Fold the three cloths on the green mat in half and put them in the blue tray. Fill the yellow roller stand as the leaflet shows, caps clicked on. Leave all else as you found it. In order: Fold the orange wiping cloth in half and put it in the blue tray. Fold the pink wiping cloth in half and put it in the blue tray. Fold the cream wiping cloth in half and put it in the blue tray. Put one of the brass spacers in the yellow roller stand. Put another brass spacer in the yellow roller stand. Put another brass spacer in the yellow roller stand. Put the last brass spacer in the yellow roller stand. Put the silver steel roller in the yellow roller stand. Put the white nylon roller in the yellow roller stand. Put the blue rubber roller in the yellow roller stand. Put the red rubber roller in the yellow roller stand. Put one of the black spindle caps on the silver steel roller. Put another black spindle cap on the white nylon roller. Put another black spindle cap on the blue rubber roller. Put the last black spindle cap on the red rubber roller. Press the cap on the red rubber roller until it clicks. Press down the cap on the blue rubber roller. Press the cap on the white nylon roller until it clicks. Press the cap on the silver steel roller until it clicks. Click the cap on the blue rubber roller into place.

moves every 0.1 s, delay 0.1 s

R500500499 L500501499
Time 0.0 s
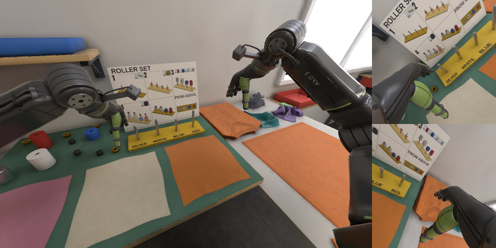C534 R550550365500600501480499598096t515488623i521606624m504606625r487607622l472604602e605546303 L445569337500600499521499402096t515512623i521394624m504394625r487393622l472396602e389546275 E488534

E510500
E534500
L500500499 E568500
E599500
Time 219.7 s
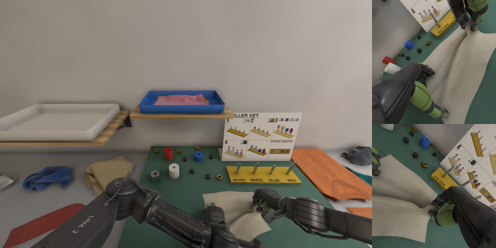C531 R576643319499600502486498599000t517544622i520558626m504553624r487549622l472551609e633563248 L528650303500600502487502401093t516509623i521403625m504400625r487403622l473402606e453595303 E500532

Lt500493501m500502501
L498500500t500493501
L498496500t499492501m500503500
L499493500t499494501
L499492499t499499501
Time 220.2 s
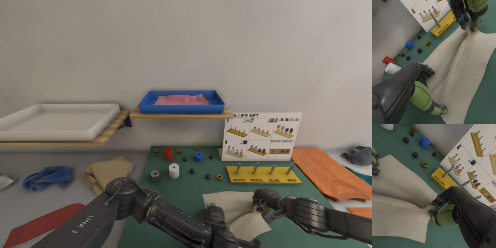C531 R576644318499600502486498599000t517544622i520558626m504553624r487549622l472551609e633563247 L528648303500600503487503401084t515502624i521403625m504403626r487403622l473402606e453595303 E500532

L499495499t500502500
hold
hold
L499500501t500499500i500501500r500502500l500502501
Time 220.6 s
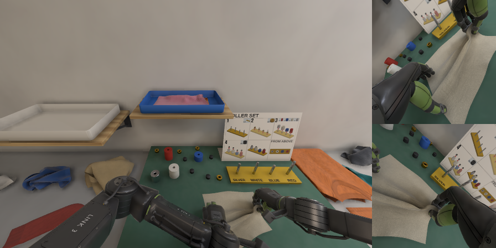C531 R576644318499600502486498599000t517544622i520558626m504553624r487549622l472551609e633563247 L528646303500600503487503401085t515503624i521403625m504403625r487403622l473402606e453594303 E500532

L499500502t500492501i500504501m500502500r500505500l500504502
L499500502t500496500i500505500m500504500r500504500l500502501
L498500502t500489501i500506501m500503500r500504500l500503501
L498500502t500498500i500502500m500504500r500503500l500503501
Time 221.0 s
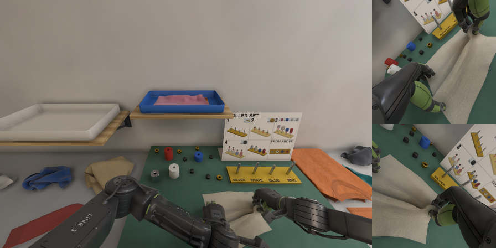C531 R576644318499600502486498599000t517544622i520558626m504553624r487549622l472551609e633563247 L528646304500600503487503401074t515496625i521408626m504406625r487407622l473406607e453594303 E500532

L499500502501501500500t500496500i500501500m500502500r500504500l500504502
L499501503t501483499i500508500m500505500
L498501503t500498500i500502500m500505500r500504500l500505501
L498500502t500501500i500502500m500505500r500504500
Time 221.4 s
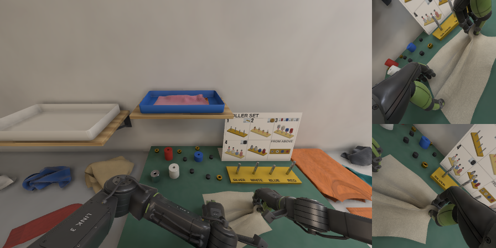C531 R576644318499600502486498599000t517544622i520558626m504553624r487549622l472551609e633563247 L528646305500600504486504401057t516485625i521414626m504411625r487412622l473412610e452593304 E500532

L498500502t499504500i500502500m500505500r500505500l500502500
L498500502i500502499m500505500r500504500l499499499
L498500502500501500500t500498500i500507500m500505500r500505500l499498499
L499500502t500497500i500503500m500505500l499497498
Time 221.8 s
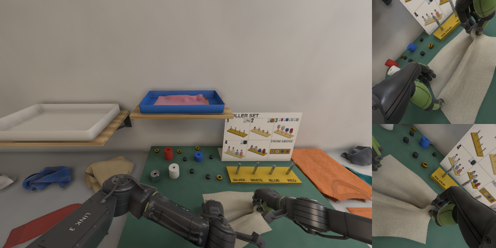C531 R576644318499600502486498599000t517544622i520558626m504553624r487549622l472551609e633563248 L527646306499600504485504401057t515489625i521416626m504418625r487418622l473418611e451593304 E500532

L499500502i500505500l499497498
Lt500492499i500504499m500503499l499500498
Lt501483497i500509499m500505499
Lt500501500i500499500m499500500l500504499
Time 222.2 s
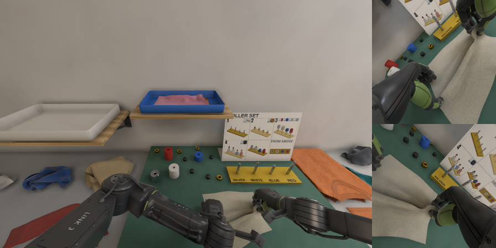C531 R576644318499600502486498599000t517544622i520558626m504553624r487549622l472551609e633563247 L527646307499600504485504401041t515479624i521423625m504423625r487420622l473419610e451592304 E500532

Li500497500l500499499
hold
L499501499i500499500m500499500
L499503499
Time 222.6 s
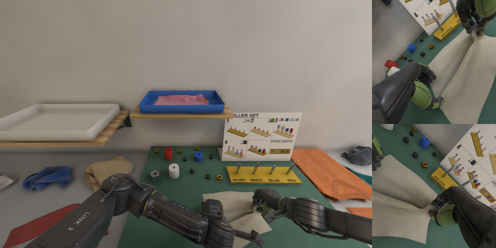C531 R576644318499600502486498599000t517544622i520558626m504553624r487549622l472551609e633563247 L527646307500600504485504401049t515485625i521421625m504421625r487420622l473418609e451593304 E500532

L499504499
L499506500
L499507500
L499507499
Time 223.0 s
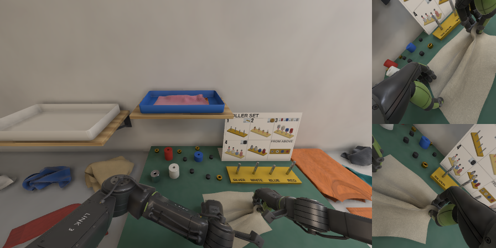C531 R576644318499600502486498599000t517544622i520558626m504553624r487549622l472551609e633563247 L527648307500600504485504401050t515486625i521421625m504421625r487420622l473418609e451594303 E500532

L499507499
L499506499
L499506499
Lt501500500
hold
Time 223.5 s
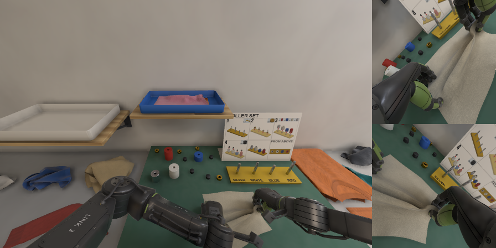C531 R576644319499600502486498599000t517544622i520558626m504553624r487549622l472551609e633563248 L527649307500600503485503401050t514486624i521421625m504421625r487420622l473418609e451594303 E500532

Lt502500500
hold
L498505500t502499500r500504500l500504500
Lt502493500i500503500m500502500r500506500l500506500
L498505501t502485498i500507499m500504499
L498505502t503475496i500512499m500506499r500503500l500503500
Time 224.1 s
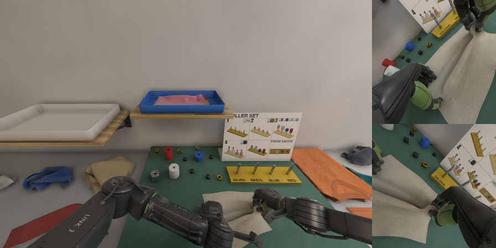C531 R576644319499600502486498599000t517544622i520558626m504553624r487549622l472551609e633563248 L527649307500600503485503401047t514485624i521424625m504423625r487425622l473423609e451594303 E500532

L498505503t504466491i499515497m501508498r500503500l500502500
L499504504t503472493i499513498m501508499r500504500l500504500
Ri499473487 L499503502t501489497r500505500l500505500
Lt499504502i500502500m500502500r500503500l500503500e500497501
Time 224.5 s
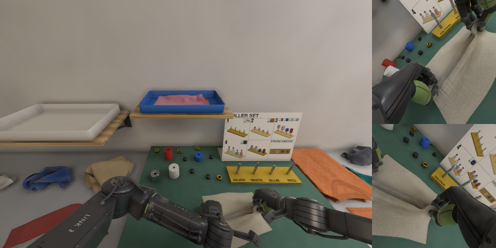C531 R576644318499600502486498599000t517544622i521558626m504553624r487549622l472551609e633563247 L527650308500600504485503401003t518453617i520438623m505432623r487429622l473427609e450594303 E500532

L499501500t498517506i501494502m500498502r500499500l500499500
Lt498523506i501490502m499497502r500497500l500497500
L499501501t499517504i501491502m499498502r500499500l500499500
L499502501t499513503i500493502
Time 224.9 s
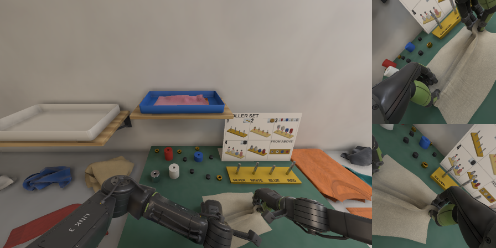C531 R576644318499600502486498599000t517544622i521558626m504553624r487549622l472551609e633563248 L527650309500600504485504401022t516468622i521431625m504431625r487428622l473426609e451594304 E500532

L498503501t499508503i500497501r500505500l500505500
L498503500t499509503i500501501m500500501r500502500l500502500
L498503500t499507502i500501500r500503500l500503500
L498504501500500500500t500498500i500506499m500502499r500505500l500505500
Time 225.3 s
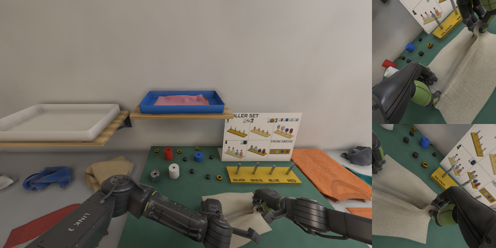C531 R576644318499600502486498599000t517544622i521558626m504553624r487549622l472551609e633563248 L527649310500600504485504401025t516470624i521429626m504431626r487432622l473430609e450593304 E500532

Lt500491498i500508498m500504499
L498504500t500491498l500504500
Lt499505501i500499501m500500501r500497500l500497500
Lt499508501i500496501
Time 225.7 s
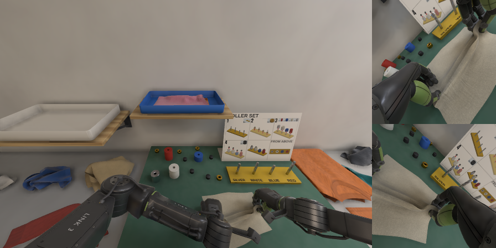C531 R576644319499600502486498599000t517544622i521558626m504553624r487549622l472551609e633563248 L527650310500600503485503401018t516468623i521436625m504434625r487436622l472434609e450593304 E500532

Lt499509501l500496500
L498503500t499509502m500498500r500498500l500498500
L498500499t499509502
L498495498t499510502i500498500m500497500r500498500l500498500
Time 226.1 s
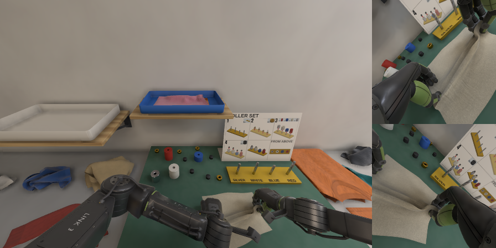C531 R576644318499600502486498599000t517544622i521558626m504553624r487549622l472551609e633563248 L527649310500600504485504401025t516473624i521433625m504432625r487432622l472430609e450593304 E500532

L499490497t499509501m500499500
L501487497t500502500m500499500
L501489497t500497499
L500492498t500496499
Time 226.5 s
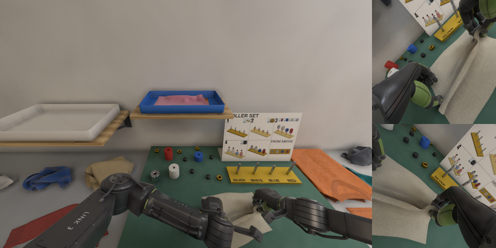C531 R576644318499600502486498599000t517544622i521558626m504553624r487549622l472551609e633563248 L528644309500600504485504401033t515479625i521431625m504431625r487431622l472428609e451592304 E500532

hold
Lt500498500
hold
hold
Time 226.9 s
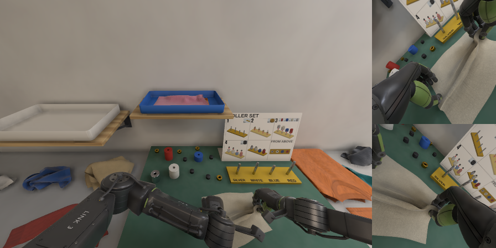C531 R576644318499600502486498599000t517544622i521558626m504553624r487549622l472551609e633563248 L528643309500600504485504401030t515476624i521431625m504431625r487431622l472428609e451591304 E500532

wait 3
L499500498t500503500i500497500m500497500r500497500l500497500
L499500497t500506500i500495500m500495500r500494500l500494500
L500501496t500505500l500495500
L500501495t500505500i500496500m500496500r500495499l500496500
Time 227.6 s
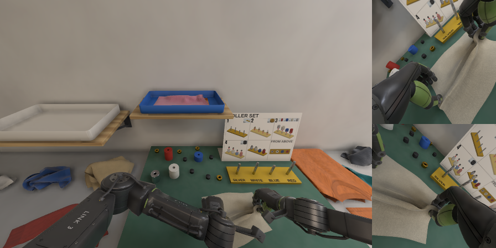C531 R576644318499600502486498599000t517544622i521558626m504553624r487549622l472551609e633563248 L528643308500600504485504401039t515480625i521426625m504426625r487425622l472423609e451592304 E500532

L499501495500499500500i500496500m500496500l500497500e502498501
L499501496t500504500i500495500m500495500r500496500l500496500
L499500496t500504500i500496500r500496500l500496500
L499500496t500505500i500496500m500496500r500495500l500495500
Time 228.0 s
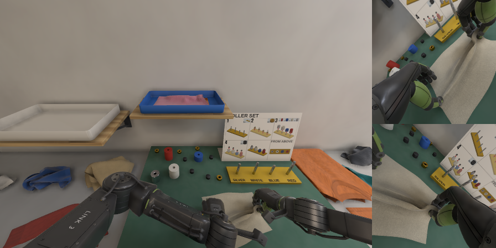C531 R576644318499600502486498599000t517544622i521558626m504553624r487549622l472551609e633563248 L528643307500600504486504401049t515485625i521421625m504421626r487421622l472419609e452591304 E500532

L499501496t500504500i500496500m500496500r500496500l500496500
L499501495t500505500i500496500m500496500r500496500l500496500
L499500495500499499500i500496500m500496500r500496500l501498500
L499500496l500498500
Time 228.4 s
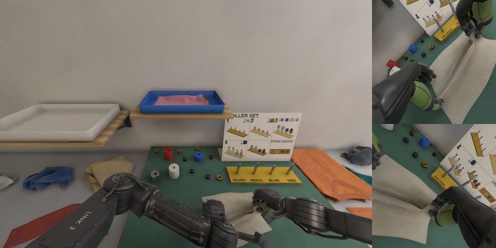C531 R576644318499600502486498599000t517544622i521558626m504553624r487549622l472551609e633563248 L528643305500600504487504401059t514490625i521416625m504416626r487415621l472413609e452592304 E500532

Lt501502500
Ll500499500
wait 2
L499503499
L499506499
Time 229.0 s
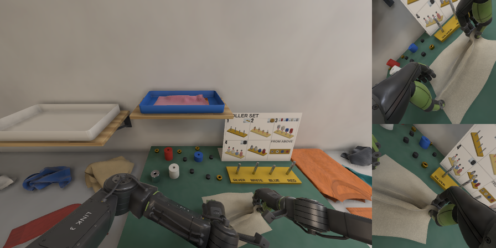C531 R576644318499600502486498599000t517544622i521558626m504553624r487549622l472551609e633563248 L528643305500600504487504401062t515492625i521415625m503415626r487414621l472412609e453592304 E500532

L499509499
L499510500499500500500
L499511500
L499511499
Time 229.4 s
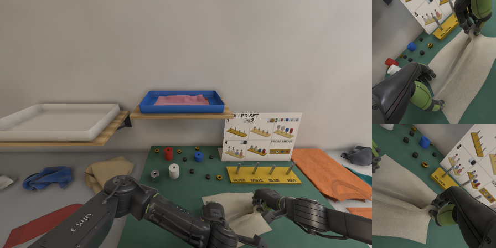C531 R576644318499600502486498599000t517544622i521558626m504553624r487549622l472551609e633563248 L528647305500600503487503401062t515492625i521415625m503415626r487414621l473412609e452594303 E500532

L499509499
L500506499
L499505499
hold
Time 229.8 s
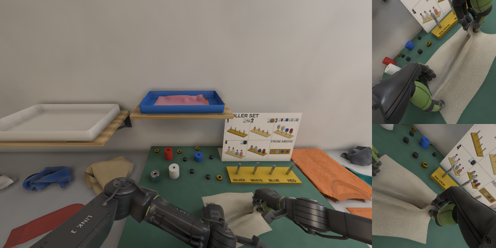C531 R577644319499600502486498599000t517544622i521558626m504553624r487549622l472551609e633563248 L528649305500600502487502401062t514492624i521415625m503415626r487414621l473412609e452595303 E500532

Lt501500500
hold
Lt502502500i500498500m501498500r500498500l500499500
hold
L499505497501499500500t502504500i500496500m500497500r500497500l500497499
L499505496t502505500
L499505496501499500500t503508500i500497500m500496500r500497500l500497499
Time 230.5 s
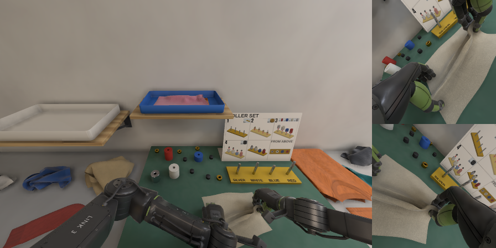C531 R576644318499600502486498599000t517544622i521558626m504553624r487549622l472551609e633563248 L528649304500600502488502401065t514491624i521411625m504412626r487411621l472409608e453596302 E500532

L499505495t503509501i500498500l500499500
L500505494501499500500t503512500i500497500m500496500r500497500l500497499e502508496
L500505494t504515500r500497500e502511494
L500505493500499500500t505519499i500496500m500497500r500496500l500497499e501512493
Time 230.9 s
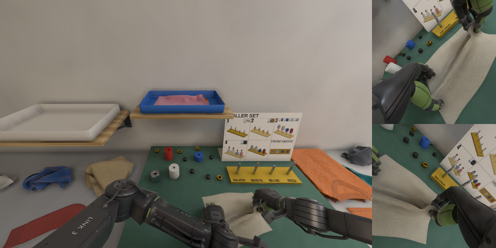C531 R576644318499600502486498599000t517544622i521558626m504553624r487549622l472551609e633563247 L528649304500600503489503401068t513491625i521408625m504407626r487408621l473407608e453597301 E500532

L500505492t505520498e501512493
L500505493501499500500t505520497i500496500m500496500r500496500l500496498e501511493
L500505494t504517496m500497500e501511493
L500505494501499500500t503516496i500497500m500496500r500497500l500497498e501511493
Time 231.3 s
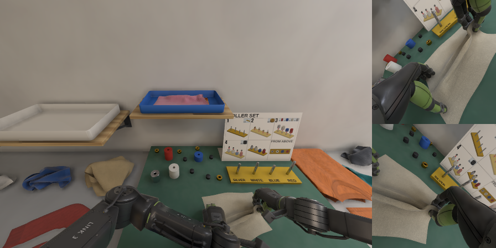C531 R576644318499600502486498599000t517544622i521558626m504553624r487549622l472551609e633563247 L529649302500600502490502400089t516507624i521403625m504404626r487403622l473403606e453601299 E500532

L499504494l500498499e501510493
L499503494t502510497i500497500m500496500r500497500l500497499e501510493
L500503495501499500500e501510492
L500503495t500505498i499497500m500496500r500496500l500498499e502510492
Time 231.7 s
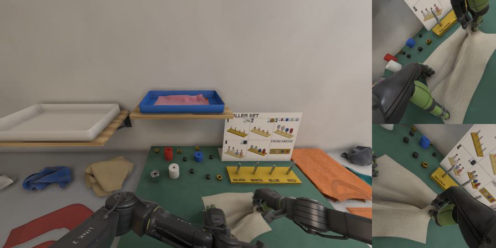C531 R576644318499600502486498599000t517544622i521558626m504553624r487549622l472551609e633563247 L529649301500600502492502400096t517515622i522400625m504399626r487400622l472400604e453605296 E500532

L500503495500499500500t499502499i499501500m500499500r501501500l500501501e501509493
L499503496500499500500t499498501i500503501m500501500r501506500l500504502e501509493
L499503496501499500500t499497501i500501500m500501500r500504500l500502501e501509493
L499503495t499497501i500497499m501500500r500497500l500498499e501508493
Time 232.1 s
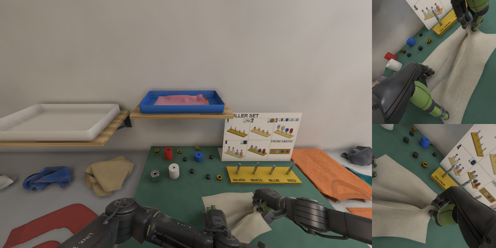C531 R576644318499600502486498599000t517544622i521558626m504553624r487549622l472551609e633563248 L529649300500600502493502400096t516513623i521401626m504398625r488403622l472402606e454609293 E500532

L499503496t499497501i500495499m500498500r500492500l500495497e501506495
hold
hold
Lm500499500
hold
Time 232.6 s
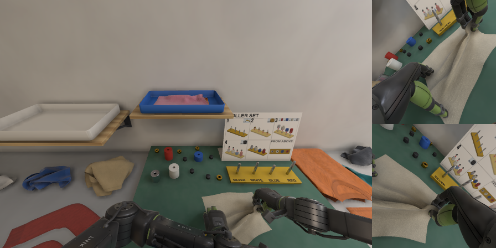C531 R576643318499600502486498599000t517544622i521558626m504553624r487549622l472551609e633563248 L529649299500600502494502400096t515511624i521396625m504396625r488395622l473400605e454610292 E500532

L499500499
L499497499
L499492500
L499488500
L499490500
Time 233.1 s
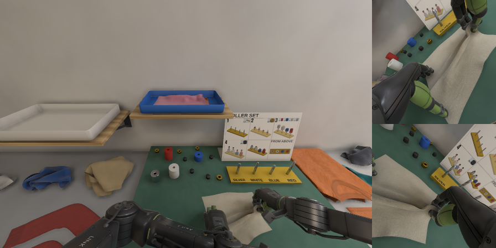C531 R576643318499600502486498599000t517544622i521558626m504553624r487549622l472551609e633563247 L529647299500600503493503400096t515510624i521396625m504396625r488395622l473400605e454609293 E500532

L499493500
hold
hold
hold
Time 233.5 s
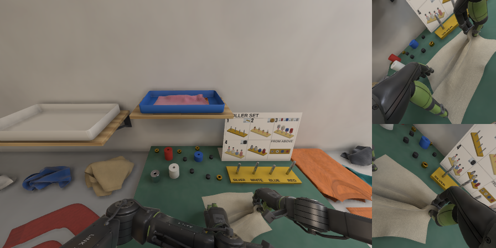C531 R576643318499600502486498599000t517544622i521558626m504553624r487549622l472551609e633563247 L529644300500600503493503400096t515510624i521396625m504396625r488395622l473400605e455609293 E500532

L499501500t500498501i500503501m500503500r500502500l499498499
L499500501t500495501i500505501m500505500r500505500l499500500
L498500502500501500500
L498501503t500491502i500505501m500502500r500505500l500502501
L498501502501501500500t500497500i500503500m500504500
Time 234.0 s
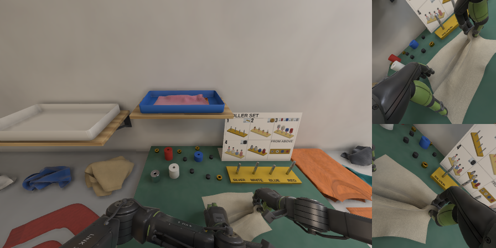C531 R576644318499600502486498599000t517544622i521558626m504553624r487549622l472551609e633563247 L529644300500600503493503400090t515506625i521401626m504400625r488400622l473403606e454608294 E500532

L499500502i500503500m500505500r500505500l500502501
L499500502500501500500m500505500
L499500502500501500500t500499499i500502499m500505500r500505500l500503501
L499500502t500496500i500502500m500504500
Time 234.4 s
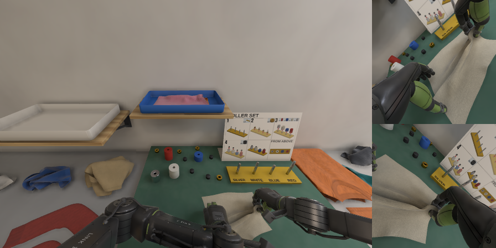C531 R576644318499600502486498599000t517544622i521558626m504553624r487549622l472551609e633563248 L529644302500600503491503400083t515503625i521405626m504406625r488405622l473405607e453608294 E500532

L499500502500501500500t500496500i500503500m500505500r500505500l500503501
L498501502t500496500i500504500m500504500l500502501
L498501502501501500500t500496500m500505500r500505500l500505501
L499500502t500496500i500503500
